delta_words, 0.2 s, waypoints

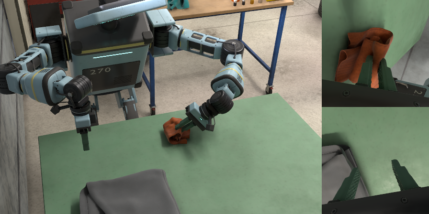R -264 927 1075, 2 100 -9, -24 9 97, 61. L 74 1044 1288, -77 64 2, -64 -77 2, 12. Base. Camera 1091, 0 59 81, 100 0 0

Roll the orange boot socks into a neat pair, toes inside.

R right 0 L right 3 tipaway 0 close 4
